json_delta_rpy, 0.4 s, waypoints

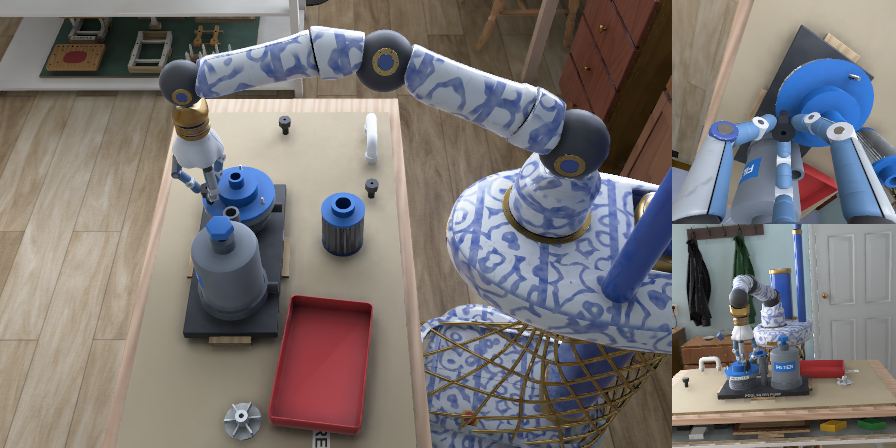R 695 82 962, 0 0 -100, -98 -22 0, 22, tips 0 -18 146, 15 10 146, -18 10 146. Base. Camera 268 817 1874, 14 -60 -78, -97 -23 0

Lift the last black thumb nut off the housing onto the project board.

{"arm": {"position": {"x": -11.2, "y": -9.1, "z": 52.4}, "rotation": {"roll": 0.0, "pitch": 0.0, "yaw": -7.3}, "grip": 0.05, "thumb": {"thumb_x": 0.0, "thumb_y": 14.2, "thumb_z": -6.9}, "index": {"index_x": -19.0, "index_y": -9.0, "index_z": -10.0}, "middle": {"middle_x": 21.2, "middle_y": -11.7, "middle_z": -12.4}}}
